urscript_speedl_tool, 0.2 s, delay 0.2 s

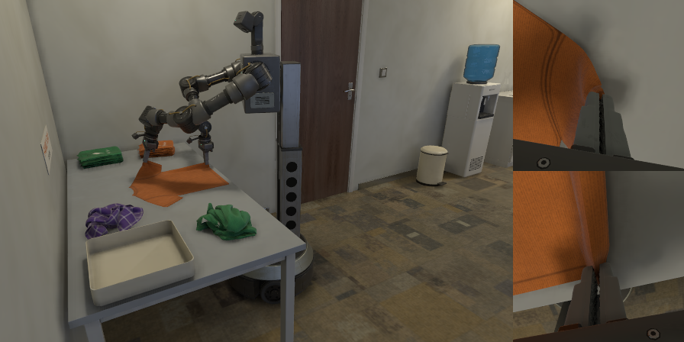R -297 637 1820, -1 100 1, -45 -1 89, 5. L -608 585 1734, -35 94 2, -42 -17 89, 2. Base. Camera 1454, -1 36 93, 100 2 0

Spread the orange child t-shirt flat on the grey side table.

speedl(in_tool([0.000, -0.049, -0.019, -0.02, 0.00, 0.00]), a=5) # right
rq_move(240) # right
speedl(in_tool([0.022, -0.150, -0.096, -0.33, -0.05, -0.09]), a=5) # left
rq_move(253) # left
set_base([0.000, 0.000, 0.00])
